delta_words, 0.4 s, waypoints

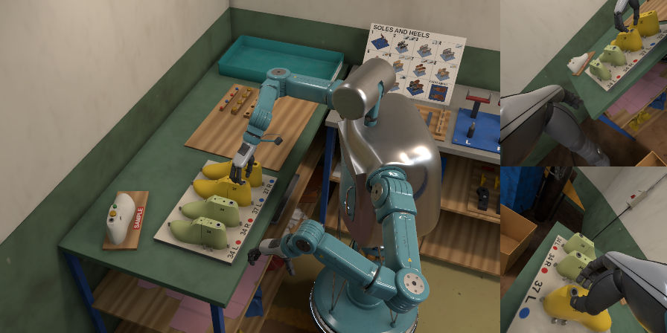R -61 1303 1368, -2 100 0, -68 -2 -73, 26, tips 15 26 124, 24 67 126, 6 67 125. L 30 1249 941, 0 100 0, 91 0 -41, 96, tips 15 12 123, 21 -106 124, 4 -106 125. Base. Camera 2246, -2 67 74, 100 3 0

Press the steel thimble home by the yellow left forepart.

R left 14 up 9 near 17 tipright 1 open 1t500500500i500500500m500500500 L right 0 tipaway 0t500500500i500500500m500500500
